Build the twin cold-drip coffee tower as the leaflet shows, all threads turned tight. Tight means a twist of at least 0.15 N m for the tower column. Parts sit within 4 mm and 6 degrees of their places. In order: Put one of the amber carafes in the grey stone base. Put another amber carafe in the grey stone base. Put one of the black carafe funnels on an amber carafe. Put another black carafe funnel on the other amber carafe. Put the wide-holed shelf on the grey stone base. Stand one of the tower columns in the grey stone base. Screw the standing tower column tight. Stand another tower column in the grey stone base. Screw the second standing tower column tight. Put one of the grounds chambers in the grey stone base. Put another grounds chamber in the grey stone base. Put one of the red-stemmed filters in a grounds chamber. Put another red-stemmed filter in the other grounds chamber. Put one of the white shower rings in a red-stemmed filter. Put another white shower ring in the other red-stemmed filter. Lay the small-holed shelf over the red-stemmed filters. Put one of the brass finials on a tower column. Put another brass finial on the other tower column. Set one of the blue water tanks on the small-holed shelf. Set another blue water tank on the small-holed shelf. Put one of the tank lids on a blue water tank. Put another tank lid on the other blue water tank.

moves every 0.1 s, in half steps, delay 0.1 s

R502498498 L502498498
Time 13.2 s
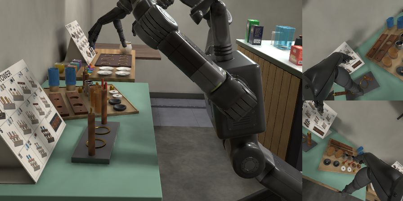C519 R500549630500600500400500501096t515488623i521606624m504606625r487607622l472604602e586532666 L464551560500600500600500499096t515512623i521394624m504394625r487393622l472396602e507526485

hold
Ri501500500r500489501l500498501
Ri502500500m501500500r500458494l502476507
Ri502500500m502500500r502437467l506446496
Rm502500500r503450448l507440468
Rl505462455
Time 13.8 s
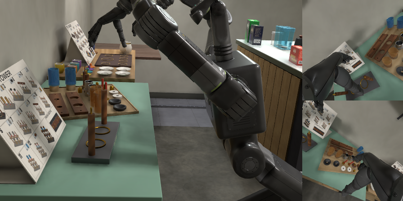C519 R500549630500600500400500501096t515488623i523605624m505606625r488561613l474576609e586532666 L464551560500600500600500499096t515512623i521394624m504394625r487393622l472396602e507526485

Rl501489465
Rl500500486
Rr500501495l500501494
hold
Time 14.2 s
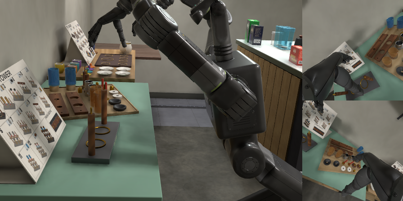C519 R500549630500600500400500501096t515488623i523606624m506606625r490539571l478538563e586532666 L464551560500600500600500499096t515512623i521394624m504394625r487393622l472396602e507526485

hold
R502498498e502494504 L502500498e500494500
Re504490506 Le500490498
Re504486506 Le502488498
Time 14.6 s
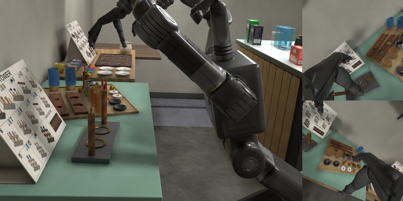C519 R500549630500600500400500501096t515488623i523606624m506606625r490540566l478539560e587531666 L464551560500600500600500499096t515512623i521394624m504394625r487393622l472396602e507526485

R502502496e504486506 Le502488498
Re504482506 Le502486496
Re506480508 Le502484496
Re506478508 L502500498e504480496
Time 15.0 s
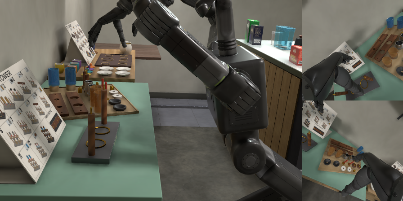C519 R500549630500600500400500501096t515488623i523606624m506606625r490540566l478539560e588528667 L464551560500600500600500499096t515512623i521394624m504394625r487393622l472396602e507523484

Re506476510 Le504478496
Re506472510 Le504476496
Re506470510 Le504476496
Re506470510 Le504474496
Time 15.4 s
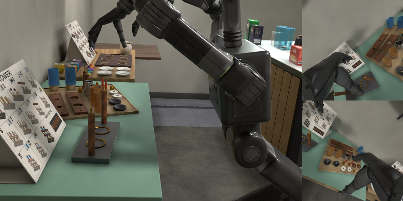C519 R500549630500600500400500501096t515488623i523606624m506606625r490540566l478539560e589522669 L464551560500600500600500499096t515512623i521394624m504394625r487393622l472396602e508518483

Re506468510 Le504474498
Re504466508 Le504472498
Re504468508 Le504474498
Re502470508 Le502474498
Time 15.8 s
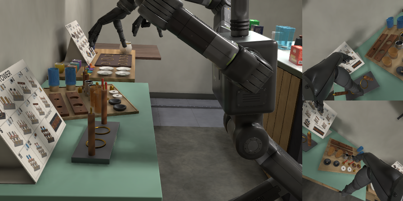C519 R500549630500600500400500501096t515488623i523606624m506606625r490540566l478539560e590514670 L464551560500600500600500499096t515512623i521394624m504394625r487393622l472396602e509512483

Re502468508 Le502474498
Re502466508 Le502474500
Re500468508 Le502474500
Re500470508 Le502474500
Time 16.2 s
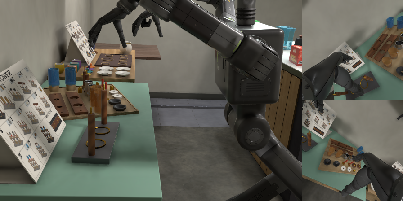C519 R500549630500600500400500501096t515488623i523606624m506606625r490540566l478539560e591507672 L464551560500600500600500499096t515512623i521394624m504394625r487393622l472396602e509506482

Re500468506 Le502474500
Re498470506 Le500476500
Re498470506 Le500476502
Re498472506 L502498498e500478502
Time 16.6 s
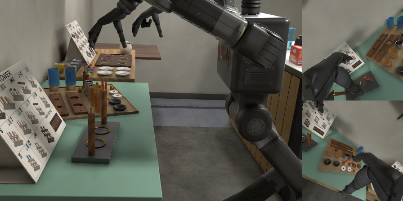C519 R500549630500600500400500501096t515488623i523606624m506606625r490540566l478539560e590500673 L464551560500600500600500499096t515512623i521394624m504394625r487393622l472396602e510501482

Re496474506 Le498478502
R502496498e496472508 Le498478502
Re494470508 Le498474502
Re492470508 L500498496e498474504
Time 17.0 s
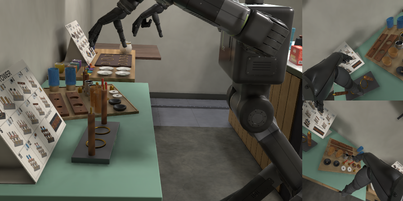C519 R500549630500600500400500501096t515488623i523606624m506606625r490540566l478539560e589493674 L464551560500600500600500499096t515512623i521394624m504394625r487393622l472396602e509496482

Re492474506 Le498476504
R500498498e494480506 L502498498e498482504
Re496486504 Le498486504
Re496488504 L502496498e498488502
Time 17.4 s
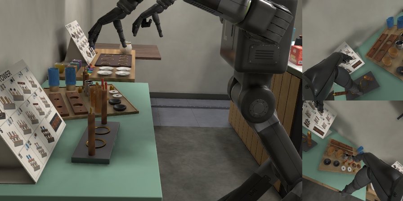C519 R500549630500600500400500501096t515488623i523606624m506606625r490540566l478539560e587487676 L464551560500600500600500499096t515512623i521394624m504394625r487393622l472396602e509491483

Re496490504 Le498490502
hold
R502496498e500496502 Le498494502
hold
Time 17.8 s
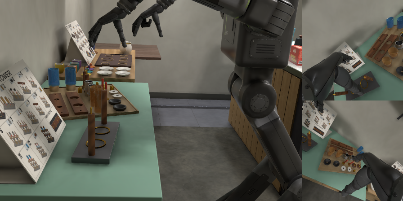C519 R500549630500600500400500501096t515488623i523606624m506606625r490540566l478539560e586485676 L464551560500600500600500499096t515512623i521394624m504394625r487393622l472396602e509489483

hold
R502498496
hold
hold
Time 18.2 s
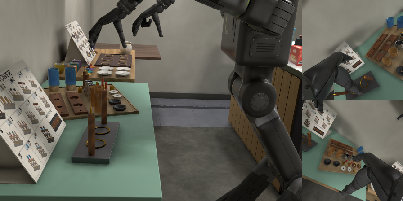C519 R500549630500600500400500501096t515488623i523606624m506606625r490540566l478539560e586485677 L464551560500600500600500499096t515512623i521394624m504394625r487393622l472396602e508489483

hold
L500494482
L499492462
L497488432
L496488410e517490422
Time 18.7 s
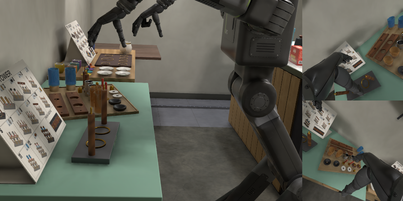C519 R500549630500600500400500501096t515488623i523606624m506606625r490540566l478539560e586485677 L464550556500600500600500499096t515512623i521394624m504394625r487393622l472396602e509488479

L496490398e524490412
L496492396e528498411
L496494394500500500500e534506409
L496496396e538508413
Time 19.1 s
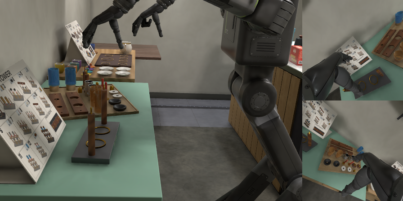C519 R500549630500600500400500501096t515488623i523606624m506606625r490540566l478539560e586484677 L463548536500600500600500499096t515512623i521394624m504394625r487393622l472396602e514487461

L496498396e540510421
L496498398e545512423
L496498402e547514429
L496498408e545516437
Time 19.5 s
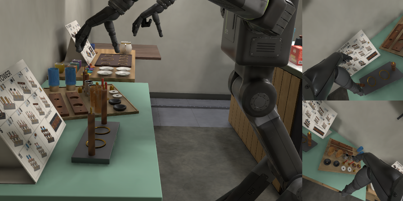C519 R500549630500600500400500501096t515488623i523606624m506606625r490540566l478539560e586484677 L462548514500600500600500499096t515512623i521394624m504394625r487393622l472396602e523489443

L499498430e535512455
L499498452e525506472
L499498472
L500498484
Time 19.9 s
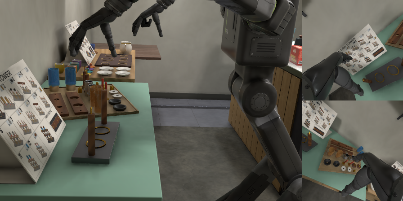C519 R500549629500600500400500501096t515488623i523606624m506606625r490540566l478539560e586485677 L461548498500600500600500499096t515512623i521394624m504394625r487393622l472396602e531492432

L500498492
hold
hold
hold
hold
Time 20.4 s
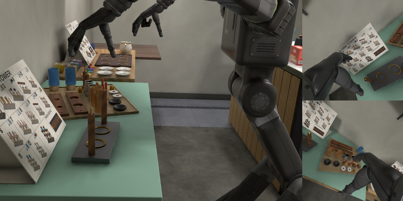C519 R500549630500600500400500501096t515488623i523606624m506606625r490540566l478539560e586485677 L461548496500600500600500499096t515512623i521394624m504394625r487393622l472396602e532493431

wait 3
B500500503
B500498510
B499496521
B499494532
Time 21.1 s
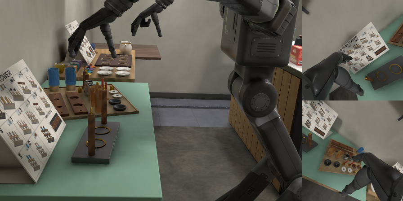C519 R498549628500600500400500499096t515488623i523606624m506606625r490540566l478539560e585485677 L462548494500600500600500501096t515512623i521394624m504394625r487393622l472396602e533492431

L502496500 B499492542
B499490551
B499488560
B499487566
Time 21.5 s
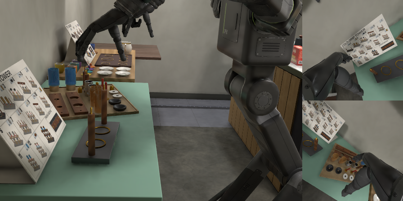C519 R488549619500600500401500485096t515488623i523606624m506606625r490540566l478539560e569485679 L471548480500600500599500515096t515512623i521394624m504394625r487393622l472396602e548492428

B498486571
B498485574
B499485576
B499485578
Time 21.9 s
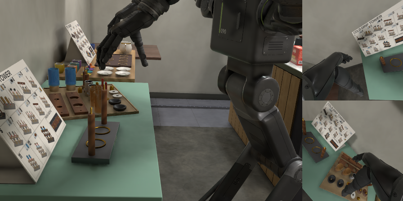C519 R475549601500600500407500464096t515488623i523606624m506606625r490540566l478539560e541485677 L488548462500600500593500536096t515512623i521394624m504394625r487393622l472396602e575492428

B499485577
B499485575
B499487569
B498488562
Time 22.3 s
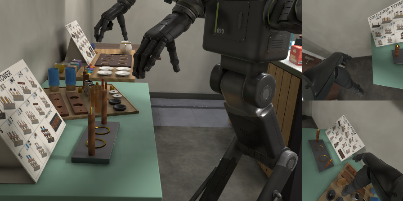C519 R465549579500600500418500443096t515488623i523606624m506606625r490540566l478539560e511485669 L510548448500600500582500557096t515512623i521394624m504394625r487393622l472396602e603492434

B498489556
B499491547
B500493538
B499495528
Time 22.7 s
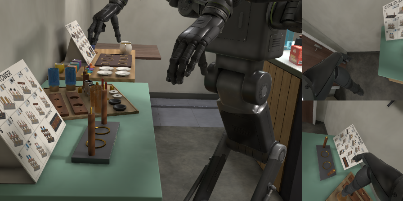C519 R461549563500600500428500431096t515488623i523606624m506606625r490540566l478539560e491484658 L528548441500600500572500570096t515512623i521394624m504394625r487393622l472396602e622492443

B499497517
hold
hold
hold
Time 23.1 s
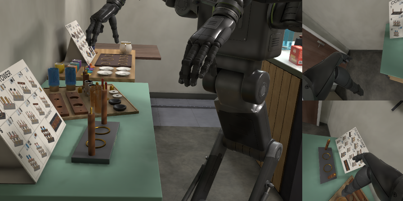C519 R461549559500600500431500428096t515488623i523606624m506606625r490540566l478539560e485484654 L532548439500600500569500573096t515512623i521394624m504394625r487393622l472396602e628492447

hold
R500498502i500498501
R496500518t500506501i500491501m500494500
R493506538t500511501i500486501m500488500e531498531
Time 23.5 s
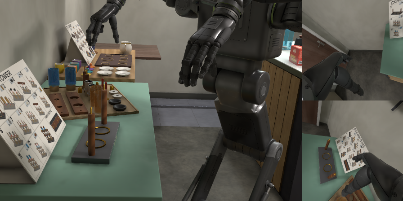C519 R461549560500600500431500428096t515488623i523604625m506606625r490540566l478539560e486485654 L532548439500600500569500573096t515512623i521394624m504394625r487393622l472396602e628492447

R487522560500502500500t500512501m500488500e551474533
R483540578t500506500i501497500m500495500e561462531
R484558580500502500500e550472525
R483572574500504502500t500507501i500496500m500496500r500500499l500501499
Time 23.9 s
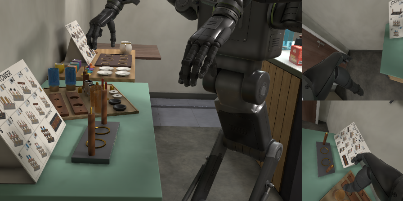C519 R457555573500600500430500428078t515500624i524592626m506594625r490540566l478539560e495481661 L532548439500600500569500572096t515512623i521394624m504394625r487393622l472396602e628493447

R483586568t500502500i500499500m500498500r500500499l500501500
R485592560502502500500t500506500i500499500m500498500
R487596554502502500500t500498500i500501500r500500501
R491598546502504500500t500498500
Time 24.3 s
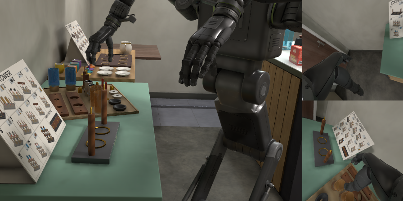C519 R454574588500600500429500430071t515505625i524591626m506592625r490540566l478539560e499482664 L532548439500600500569500572096t515512623i521394624m504394625r487393622l472396602e628492447

R493598538
R493596532500502500500
R496578522
R498556512
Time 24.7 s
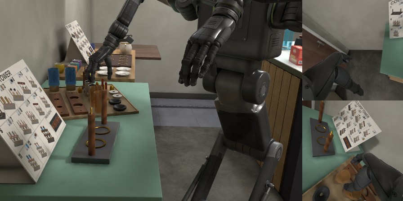C519 R452596596501600499428500431074t515502625i524591626m506592625r490540567l478540560e495495667 L532548439500600500569500572096t515512623i521394624m504394625r487393622l472396602e628492447

R500534504
R502518500
hold
hold
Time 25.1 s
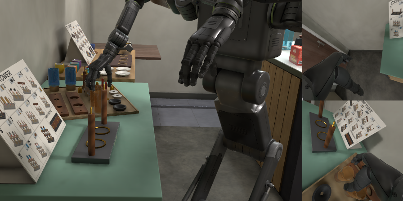C519 R452603597500600500428500431074t515502625i524591626m506592625r490540567l478540560e492501667 L532548439500600500569500572096t515512623i521394624m504394625r487393622l472396602e628492447

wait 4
R502496498
hold
hold
hold
R500516498
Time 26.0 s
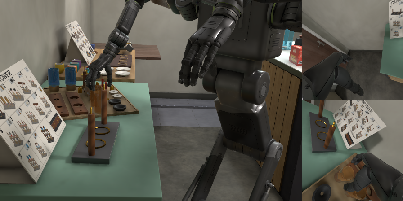C519 R452602597500600500428500431074t515502625i524591626m506592625r490540567l478540560e492501667 L532548439500600500569500572096t515512623i521394624m504394625r487393622l472396602e628492447

R498532498
R498542498
R500542498
R500530498
